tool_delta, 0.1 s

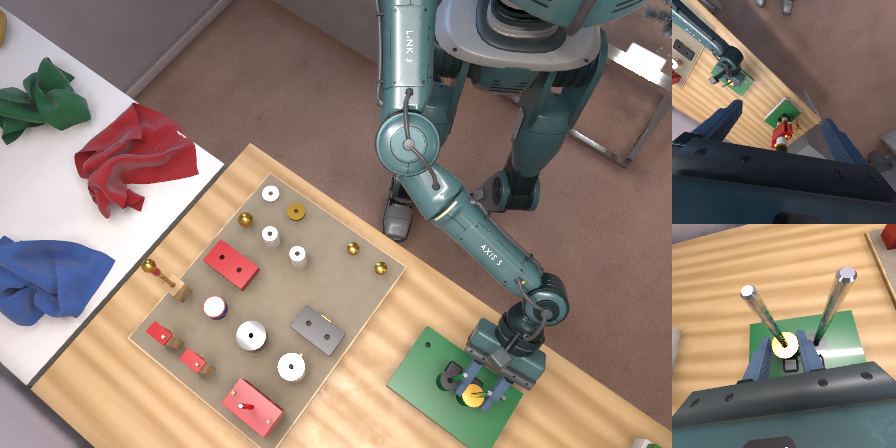R 221 915 34, -37 71 -61, -85 0 52, 35. L 486 452 122, 0 100 0, 99 0 -10, 110. Base. Camera 1767, 0 94 34, 100 0 0

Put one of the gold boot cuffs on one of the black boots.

R498500502500499500510 L500500500 B500500500
